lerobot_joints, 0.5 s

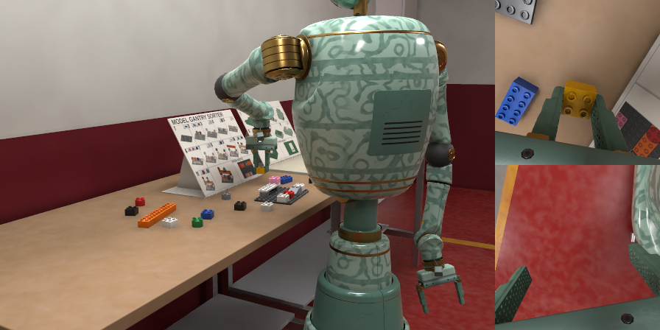R joints 7 21 -107 38 -151 28 -95, -33 -310 538, -26 -14 -96, 30 93 -21, 110. L joints 78 13 -102 63 107 -83 36, 521 86 920, -1 0 -100, 65 76 0, 30. Torso joints 441. Base. Camera -1219 864 1301, 91 -38 -19, -38 -92 -1
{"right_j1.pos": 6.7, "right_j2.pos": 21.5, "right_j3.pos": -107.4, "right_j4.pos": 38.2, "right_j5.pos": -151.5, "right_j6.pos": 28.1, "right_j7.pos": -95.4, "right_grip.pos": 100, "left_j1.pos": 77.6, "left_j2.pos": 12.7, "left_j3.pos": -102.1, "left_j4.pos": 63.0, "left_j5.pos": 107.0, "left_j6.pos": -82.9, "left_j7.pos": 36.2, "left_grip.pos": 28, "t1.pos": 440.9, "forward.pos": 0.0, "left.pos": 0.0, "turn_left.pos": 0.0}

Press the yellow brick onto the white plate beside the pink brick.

{"right_j1.pos": 6.7, "right_j2.pos": 21.4, "right_j3.pos": -107.4, "right_j4.pos": 37.8, "right_j5.pos": -150.8, "right_j6.pos": 27.7, "right_j7.pos": -96.0, "right_grip.pos": 100, "left_j1.pos": 77.5, "left_j2.pos": 12.4, "left_j3.pos": -102.1, "left_j4.pos": 62.5, "left_j5.pos": 107.1, "left_j6.pos": -83.0, "left_j7.pos": 36.1, "left_grip.pos": 17, "t1.pos": 440.9, "forward.pos": -74.2, "left.pos": 47.0, "turn_left.pos": 6.0}
